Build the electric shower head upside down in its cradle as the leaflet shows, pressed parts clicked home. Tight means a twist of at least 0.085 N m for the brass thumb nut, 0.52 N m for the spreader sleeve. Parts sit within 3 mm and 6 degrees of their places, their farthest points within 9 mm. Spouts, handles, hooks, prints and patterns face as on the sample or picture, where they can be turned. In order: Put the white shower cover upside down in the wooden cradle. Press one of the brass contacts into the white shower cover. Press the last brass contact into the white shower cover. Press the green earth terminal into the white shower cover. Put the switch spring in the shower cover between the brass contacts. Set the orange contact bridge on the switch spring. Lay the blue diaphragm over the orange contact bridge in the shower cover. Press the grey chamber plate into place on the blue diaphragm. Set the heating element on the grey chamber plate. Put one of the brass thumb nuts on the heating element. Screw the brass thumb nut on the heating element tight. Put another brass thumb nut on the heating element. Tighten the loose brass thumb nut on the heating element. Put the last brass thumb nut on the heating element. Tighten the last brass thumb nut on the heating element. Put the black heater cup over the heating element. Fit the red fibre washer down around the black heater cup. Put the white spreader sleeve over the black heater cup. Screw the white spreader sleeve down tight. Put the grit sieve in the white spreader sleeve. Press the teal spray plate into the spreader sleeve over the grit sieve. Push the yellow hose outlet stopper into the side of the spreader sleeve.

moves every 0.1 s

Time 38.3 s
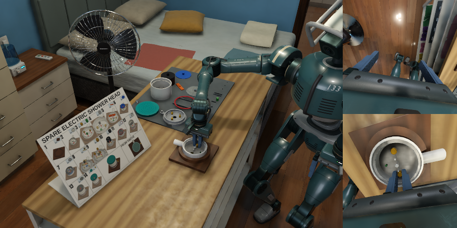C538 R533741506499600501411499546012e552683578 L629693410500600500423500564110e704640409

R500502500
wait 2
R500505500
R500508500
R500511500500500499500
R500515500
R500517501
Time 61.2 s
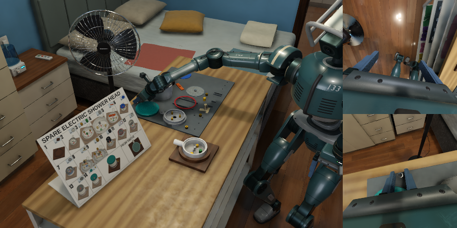C538 R456743597438571532545500589025e559684602 L629693410500600500423500564110e704639409

hold
hold
hold
hold
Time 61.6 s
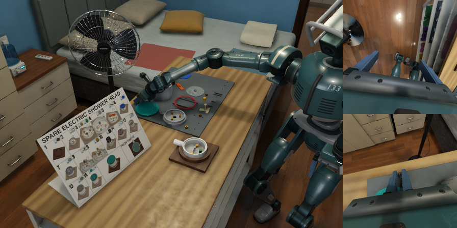C538 R456743597438571532545500589012e559684602 L629693410500600500423500564110e704639409

hold
R500494500
R500487500
R503476496500498499500
R507469490500496498500
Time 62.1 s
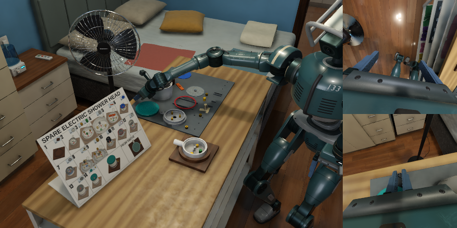C538 R457738596438572532544499590012e560682604 L629693410500600500423500564110e704639409

R514470480500492495500
R521476471500488493500
R525483466500485492500e507487514
R526489465500484493500e506491511
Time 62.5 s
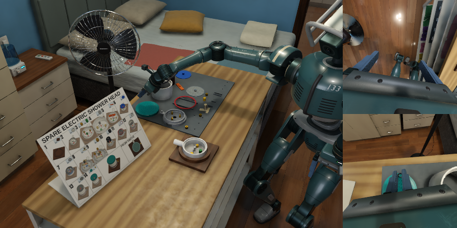C538 R465727585440577522529496595012e563677610 L629693410500600500423500564110e704639409

R526495465499484493500
R526498465499484493500
R526499464499484494500
R526499464498484495500
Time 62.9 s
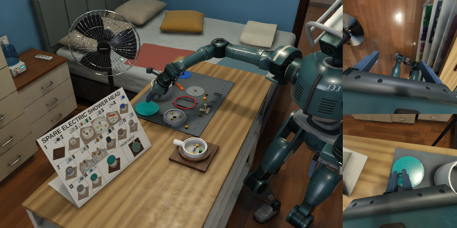C538 R476725570443582507506495600012e565676613 L629693410500600500423500564110e704639409

R526500465498484496500
R526500465498484496500
R526500465498483497500
R526500464498483497500
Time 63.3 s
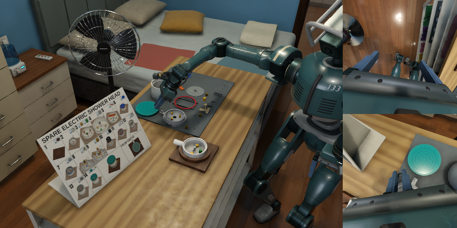C538 R487725555448585492481498598012e566675615 L629693410500600500423500564110e704639409

R526500464498483498500
R526500465497483499500
R526500465497483500500
R526499464497483500500e498498498
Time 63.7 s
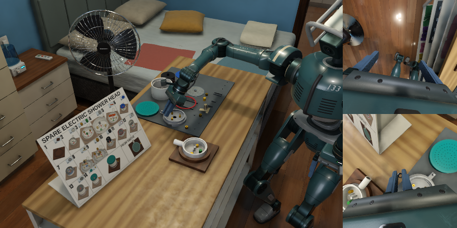C538 R498725540453585477458501591012e566676615 L629693410500600500423500564110e704639409

R526499464497483501500e497497497
R526499464496484502500
R526500465496484502500
R526500465496483503500
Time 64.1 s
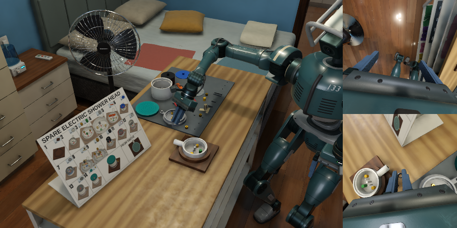C538 R509725525458583462437504578012e565676613 L629693410500600500423500564110e704640409

R526500465496484503500
R526501465496484504500
R526501465495484505500
R526502466495485505500
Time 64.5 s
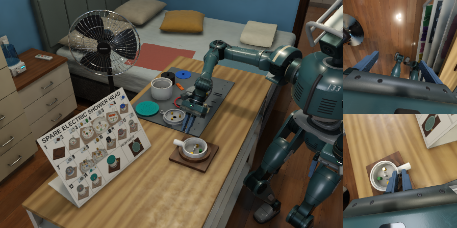C538 R521725510464578448420504560012e563677610 L629693410500600500423500564110e704639409

R522503470495487505500
R519505474496489504500e494502489
R513510483497493503500
R508513490498496502500
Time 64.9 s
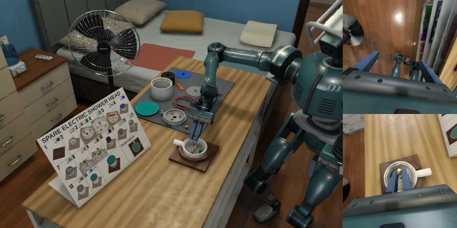C538 R528728499469572438411501546012e561679606 L629693410500600500423500564110e704640409

R504514496
R501510499500499500500
R500506500
hold
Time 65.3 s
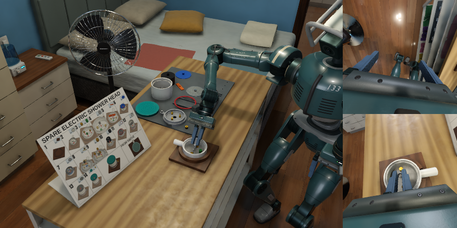C538 R529732498470572437411501545012e560680605 L629693410500600500423500564110e704640409

hold
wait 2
R499502500
R499505500
R499507501
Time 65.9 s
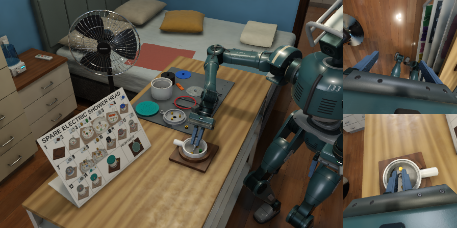C538 R529733498470572437411501545012e560681605 L629693410500600500423500564110e704640409

R499507501
R500506500
R500505500
hold
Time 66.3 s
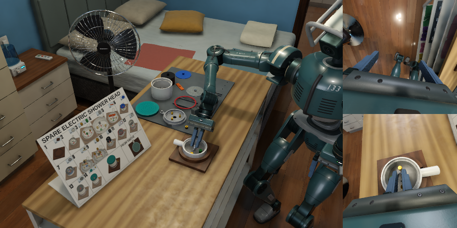C538 R529736498470572437411501545012e560682605 L629693410500600500423500564110e704640409

hold
hold
R500505500
R501511500
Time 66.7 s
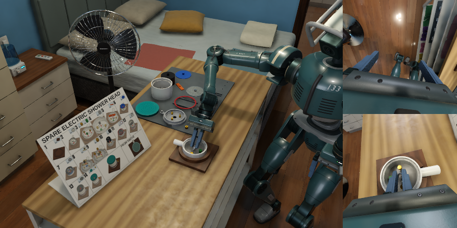C538 R529737498470572437411501545012e560682605 L629693410500600500423500564110e704640409

R501513500
R500510500
R500506500
R500502500500500500510
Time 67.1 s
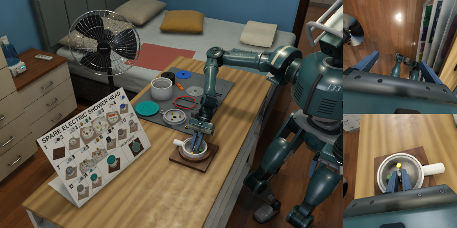C538 R529740498469571437411501545014e560683604 L629693410500600500423500564110e704640409

R500502500500500500507
hold
R500500500
R500499500
R500494500
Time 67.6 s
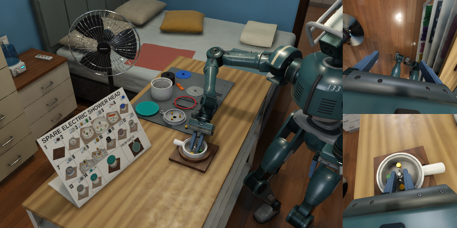C538 R529741498469571437411501545019e560683604 L629693410500600500423500564110e704640409

R500487501
R499480503501500500500
R499476507502499500500
R498479521505497501500
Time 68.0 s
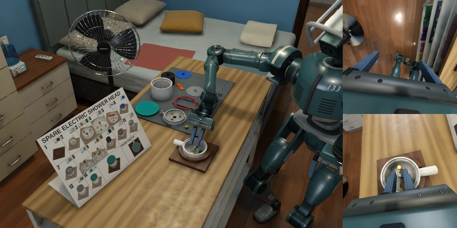C538 R529733499470572438410500544019e561681606 L629693410500600500423500564110e704640409

R496484536507495502513
R495491548509493502500
R495497554511492502500
R495500556512491502500
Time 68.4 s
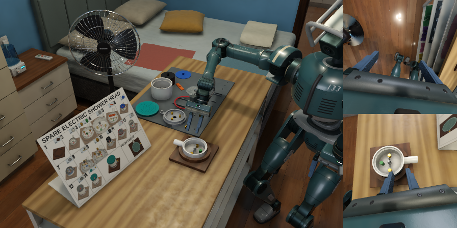C538 R527729518473579445407493536032e568677618 L629693410500600500423500564110e704640409

R495502555511491501500
R495504556511490501500
R495505557511490501500
R495505556511490501500
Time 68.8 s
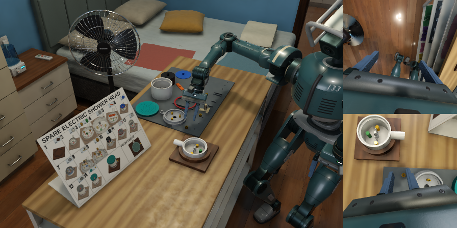C538 R525730542478587455403486521032e579674629 L629693410500600500423500564110e704640409

R495504556511490501500
R494504555511490500500
R494505556511490500500e516500511
R495505556510490499500e515501510
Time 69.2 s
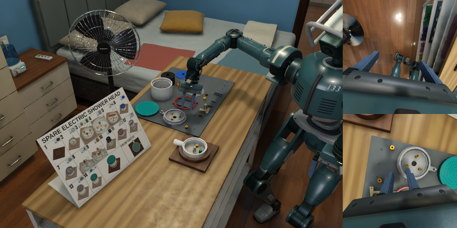C538 R523732563483592465401484506032e587673635 L629693410500600500423500564110e704640409

R495505556510490499500e512501509
R495504556510489499500
R495505556510489499500
R495505556510489498500
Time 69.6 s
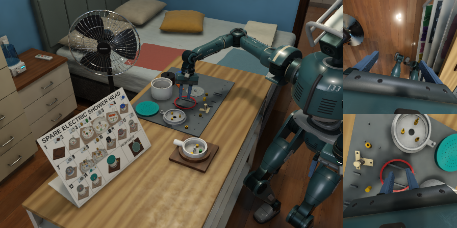C538 R521734590490597478402486487032e592672638 L629693410500600500423500564110e704640409

R495504555510490498500
R495505556510490498500
R494505556509489498500
R495506553509489497500
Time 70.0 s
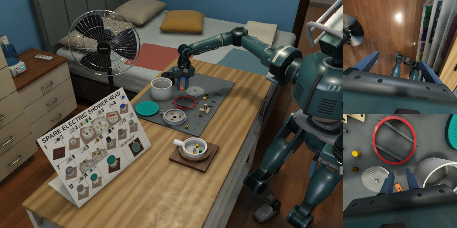C538 R519736611495599488404492472032e593671638 L629693410500600500423500564110e704640409

R495507549508490497500
R496508541507492497500e495504498
R497508531505494498500
R498508518504496499500
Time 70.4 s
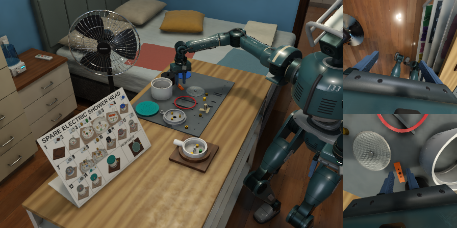C538 R517739630500600498409499459032e591672637 L629693410500600500423500564110e704640409

R500508510
R500505503
hold
hold
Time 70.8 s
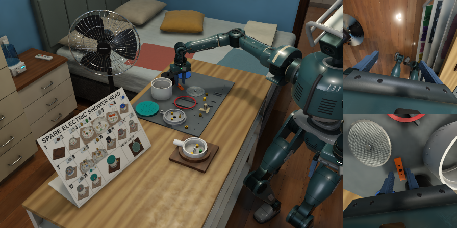C538 R517741634501600501410501457032e590672636 L629693410500600500423500564110e704640409

R500500500
hold
hold
R500506500500499500500
R499511500500499501500
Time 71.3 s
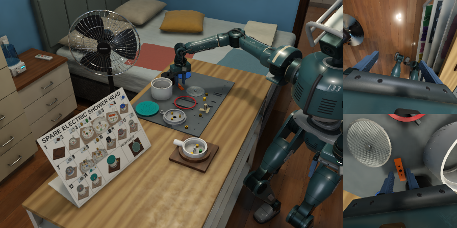C538 R517743634501600501410501456032e590672636 L629693410500600500423500564110e704640409

R499512500
R499510500500499501500
R500506500
hold
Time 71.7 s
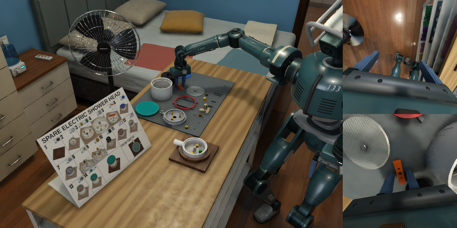C538 R517746634499600501410500456032e589672636 L629693410500600500423500564110e704640409

hold
R500501499500500500468
hold
hold
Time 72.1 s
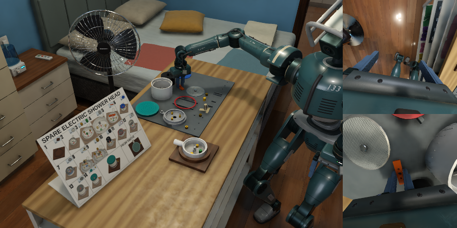C538 R517746634499600501410500456018e590672636 L629693410500600500423500564110e704640409

hold
hold
hold
R500495500
R500489499
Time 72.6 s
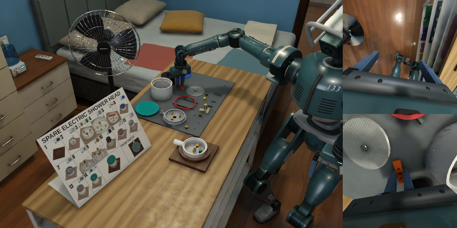C538 R517745633499600501410500456017e590672636 L629693410500600500423500564110e704640409

R500484492500502500500
R501483482500504500500
R503485467500507500500
R505487455500509500500
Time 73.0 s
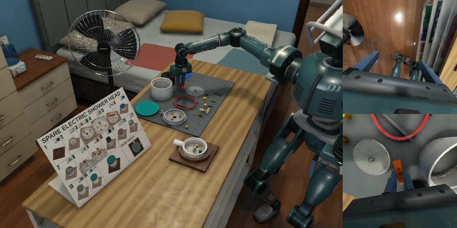C538 R517738623499600501407499462017e591672637 L629693410500600500423500564110e704640409

R505490448500510500500
R505493446499510500500
R505495444499511500500
R505495444499511500500
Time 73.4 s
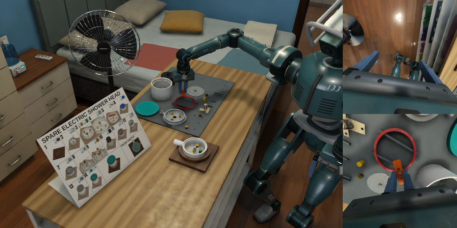C538 R520735600499600501403499477017e587672635 L629693410500600500423500564110e704640409

R505495445500511500500
R505496446500512500500
R506496445499512500500
R506496445499511500500
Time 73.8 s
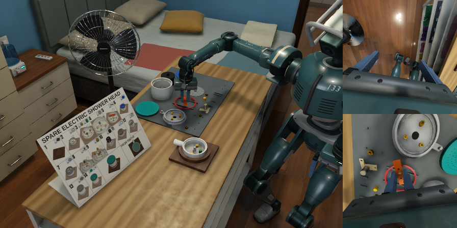C538 R522733577499600501400499494017e579674629 L629693410500600500423500564110e704640409

R505495445500511500500
R505495445500511500500e473503473
R505495445499511500500e473500471
R505496445499511500500
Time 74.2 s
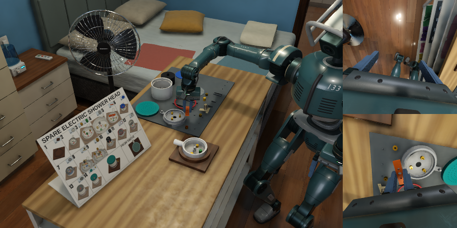C538 R524731554499600501400499509017e568675617 L629693410500600500423500564110e704639409

R505496445500511500500
R505496445500511500500
R505495445499512500500
R505496445499512500500
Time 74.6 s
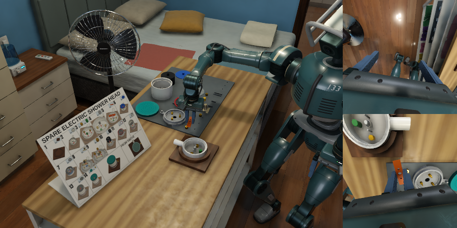C538 R526729533499600501403499524017e558676601 L629693410500600500423500564110e704639409

R506497445500511500500
R505499445500511500500
R505501448499510500500e490498456
R504504455499509501500
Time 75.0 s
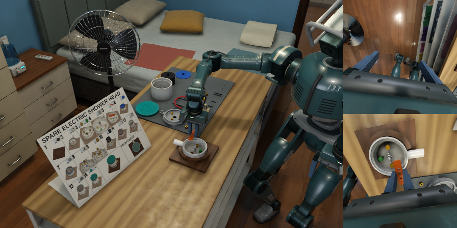C538 R529729508500600501409499540017e552677581 L629693410500600500423500564110e704640409

R503508466500507501500
R503512477500504500500
R501513489500502500500
R500511497
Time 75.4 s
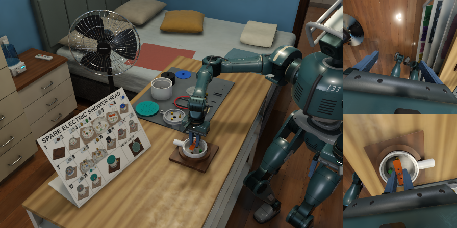C538 R530733500499600501411499546017e551678571 L629693410500600500423500564110e704640409

hold
hold
R500500500
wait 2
R501503500500501500500
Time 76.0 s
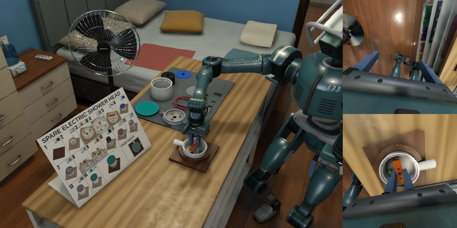C538 R530735499499600501411499546017e551679571 L629693410500600500423500564110e704640409

R502506500
R502508500
R501508500
R500508500
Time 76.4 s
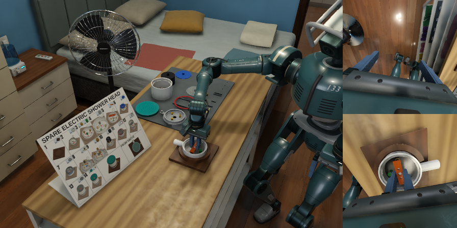C538 R530738499499600501411499547017e551680571 L629693410500600500423500564110e704640409

R500507500
hold
hold
hold
R500502500500500500510
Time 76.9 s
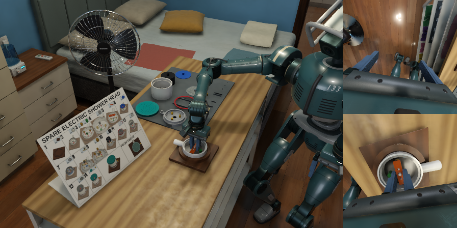C538 R530739499499600501411499547017e551681571 L629693410500600500423500564110e704640409

R500502500500500500506
hold
R500500500
R500498500
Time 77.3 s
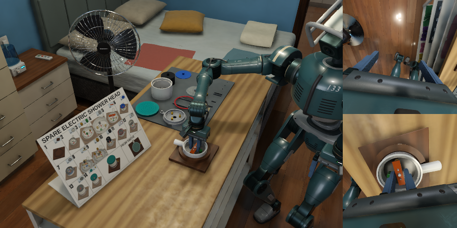C538 R530740499499600501411499546023e551681571 L629693410500600500423500564110e704640409

R500493500
R500487502
R499479509
R498474519500501500503
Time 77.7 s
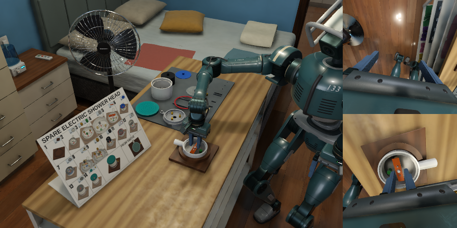C538 R530734501499600501411499546023e551679573 L629693410500600500423500564110e704640409

R498478535
R498485548
R498492555
R498497556
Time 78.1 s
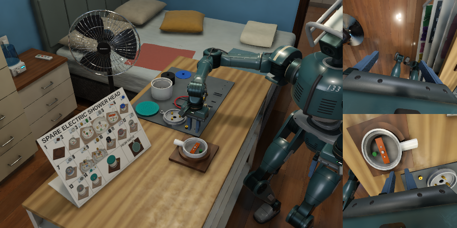C538 R529728516499600501412499547026e554676590 L629693410500600500423500564110e704640409

R498501557500501499500
R497503558
R497504557
R497504557501501500500
